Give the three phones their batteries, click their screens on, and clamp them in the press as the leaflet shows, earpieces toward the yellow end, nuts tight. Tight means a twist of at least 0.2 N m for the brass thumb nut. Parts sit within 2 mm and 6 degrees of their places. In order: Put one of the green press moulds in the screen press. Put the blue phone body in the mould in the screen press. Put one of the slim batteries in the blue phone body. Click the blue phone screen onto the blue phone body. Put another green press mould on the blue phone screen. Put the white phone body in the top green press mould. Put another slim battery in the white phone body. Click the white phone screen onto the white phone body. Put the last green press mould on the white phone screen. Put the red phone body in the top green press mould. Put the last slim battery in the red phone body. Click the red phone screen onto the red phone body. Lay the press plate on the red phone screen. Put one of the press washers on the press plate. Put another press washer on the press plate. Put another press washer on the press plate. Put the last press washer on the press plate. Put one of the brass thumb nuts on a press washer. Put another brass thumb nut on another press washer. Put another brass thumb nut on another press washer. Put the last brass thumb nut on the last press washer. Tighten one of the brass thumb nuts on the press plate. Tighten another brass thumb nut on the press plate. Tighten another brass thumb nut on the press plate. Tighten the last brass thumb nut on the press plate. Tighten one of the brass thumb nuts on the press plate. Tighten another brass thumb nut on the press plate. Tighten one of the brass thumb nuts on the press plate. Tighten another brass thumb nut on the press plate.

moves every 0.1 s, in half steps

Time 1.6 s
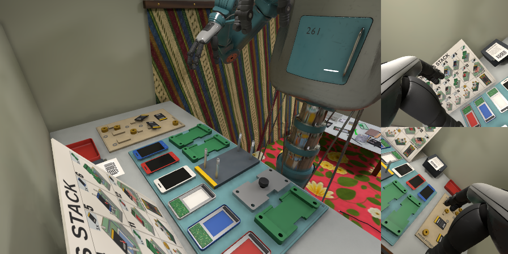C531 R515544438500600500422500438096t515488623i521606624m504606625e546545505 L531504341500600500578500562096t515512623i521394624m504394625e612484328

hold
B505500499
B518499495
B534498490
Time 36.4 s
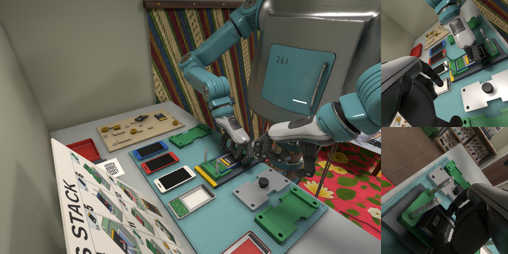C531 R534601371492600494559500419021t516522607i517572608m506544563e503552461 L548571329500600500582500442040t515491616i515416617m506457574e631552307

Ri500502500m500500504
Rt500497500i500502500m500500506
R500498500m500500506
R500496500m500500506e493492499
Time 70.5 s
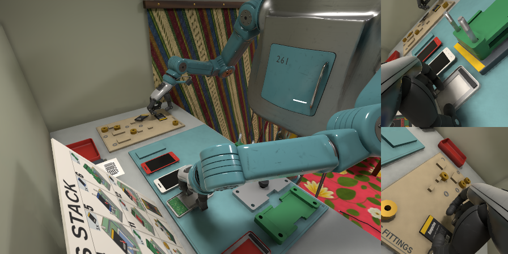C531 R468601448500600500418500443025t516519606i517575608m506543574e543564507 L503606336500600500557500418017t517475607i517430608m506457574e582548328

hold
hold
L500496500t499506500i499495500
L500494500t498510503i498489503
Lt498514510i499489508
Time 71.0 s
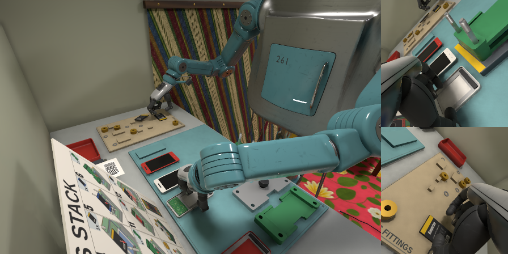C531 R468601448500600500418500443025t516519606i517575608m506543574e543564507 L503605336500600500557500418028t516483608i516423610m506457574e582548328

L500496500
L500490500t499506506i500495506
L500484500t498502502i499495504
L500480500t499501500i499496502
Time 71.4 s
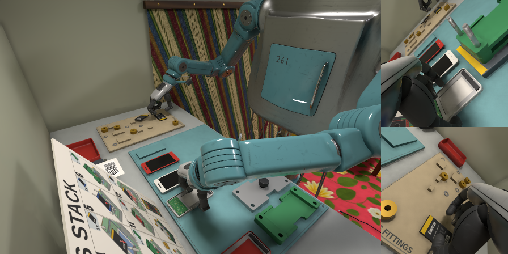C531 R468601448500600500418500443025t516519606i517575608m506543574e543564507 L503602336500600500557500418040t514491616i515415618m506457574e583548327

L500476500t501500500
L500476500i500501500
L500478500i500501499
L500488500
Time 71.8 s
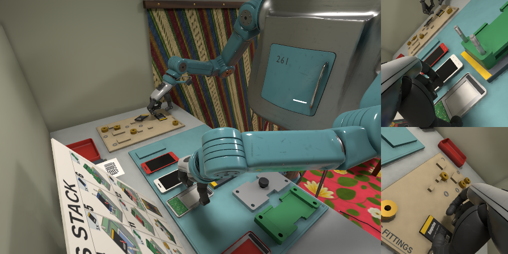C531 R468601448500600500418500443025t516519606i517575608m506543574e543564507 L503598336500600500557500418040t515491616i515415617m506457574e583547326

hold
hold
L496512504501496501500
L492524512501492501500
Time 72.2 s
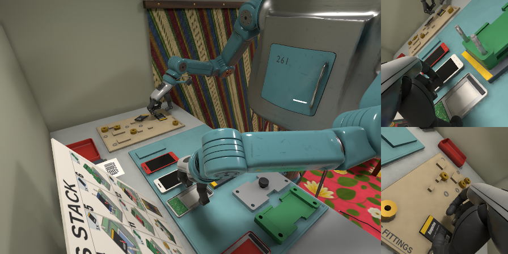C531 R468601448500600500418500443025t516519606i517575608m506543574e543564507 L502599337500600500559500419040t515491616i515415617m506457574e583547326

L493530510500492500500
L496528504
L499522501500498500500
L500516500t500499498i500501499
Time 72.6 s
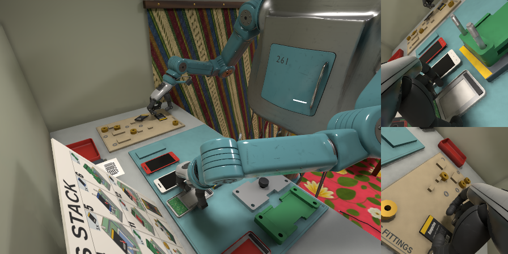C531 R468601448500600500418500443025t516519606i517575608m506543574e543564507 L501604338500600500561500421040t515491616i515415617m506457574e583549328

L500510500t500497500i500504500
L500506500t500499498i500501498
L500504500
hold
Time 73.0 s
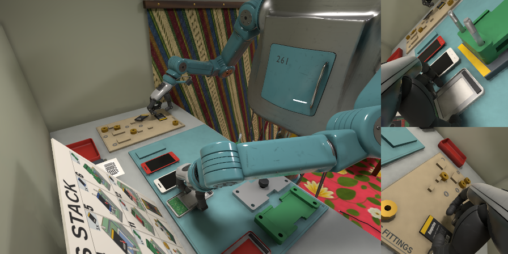C531 R468601448500600500418500443025t516519606i517575608m506543574e543564507 L501606338500600500561500421038t515489614i515417615m506457574e583549329

hold
Li500503496
Li501508493
Li502512494
Lt500499500i500499501
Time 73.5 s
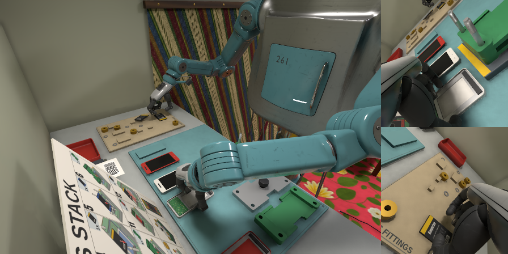C531 R468601448500600500418500443025t516519606i517575608m506543574e543564507 L501606338500600500561500421036t515491614i516423609m506457574e583549329

Lt500493499i500501502m500500499
Lt500491499i500501501m500500497
Lt500495499i500502499
hold
Lt500497499i500503499m500500499
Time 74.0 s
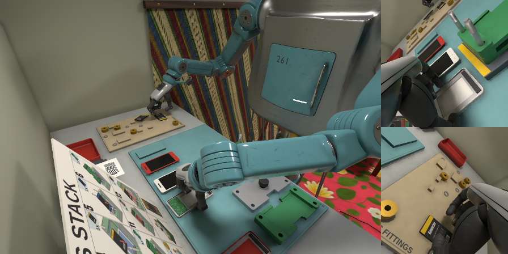C531 R468601448500600500418500443025t516519606i517575608m506543574e543564507 L501606338500600500561500421034t515487613i515421611m506457571e583549329

hold
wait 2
L500496500t500498499i500502499
L500494500t500500501i500500501
Lt500502502i500499502
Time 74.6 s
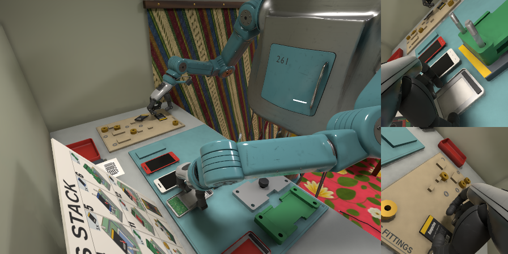C531 R468601448500600500418500443025t516519606i517575608m506543574e543564507 L501605338500600500561500421033t515487613i515421611m506457571e583549328

L500498500t500503504i500497504
L500490500t500503504i500496506m500500501
L500482500t500502502i500496505m500500502
L500478500i500497502m500500503
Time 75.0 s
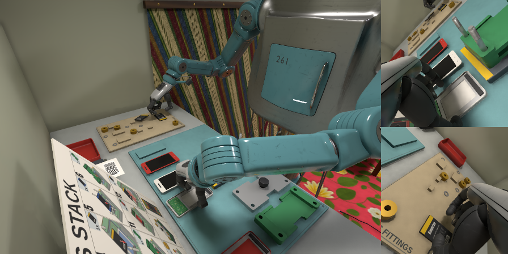C531 R468601448500600500418500443025t516519606i517575608m506543574e543564507 L501602338500600500561500421039t515490617i515416617m506457572e583549328

L501478499
L501476499
L500478500m500500501
L499486501
